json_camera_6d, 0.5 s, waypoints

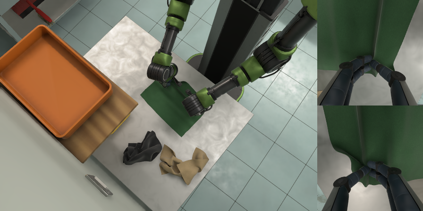R 46 -117 1393, -1 31 95, -72 66 -22, 0, tips 0 -9 145, 12 2 146, -12 2 146. L 188 19 1351, -1 30 95, 71 -66 22, 0, tips 0 8 145, 12 -4 147, -12 -3 147. Base. Camera 2141, 0 -28 -96
{"right": {"position": [0.046, -0.117, 1.393], "rotation": [0.697, 0.686, -0.210, -0.717, 0.660, -0.223], "gripper": 0.000, "thumb": [0.000, -0.009, 0.145], "index": [0.012, 0.002, 0.146], "middle": [-0.012, 0.002, 0.146]}, "left": {"position": [0.188, 0.019, 1.351], "rotation": [-0.700, -0.683, 0.208, 0.714, -0.664, 0.221], "gripper": 0.000, "thumb": [0.000, 0.008, 0.145], "index": [0.012, -0.004, 0.147], "middle": [-0.012, -0.003, 0.147]}, "base": [0.000, 0.000, 0.000]}

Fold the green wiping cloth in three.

{"right": {"position": [0.044, -0.125, 1.350], "rotation": [0.715, 0.667, -0.211, -0.692, 0.631, -0.350], "gripper": 0.000, "thumb": [0.000, 0.015, 0.131], "index": [0.012, -0.014, 0.137], "middle": [-0.012, -0.016, 0.136]}, "left": {"position": [0.187, 0.009, 1.310], "rotation": [-0.714, -0.668, 0.210, 0.693, -0.632, 0.347], "gripper": 0.000, "thumb": [0.000, -0.018, 0.131], "index": [0.012, 0.017, 0.136], "middle": [-0.012, 0.017, 0.136]}, "base": [0.000, 0.000, 0.000]}
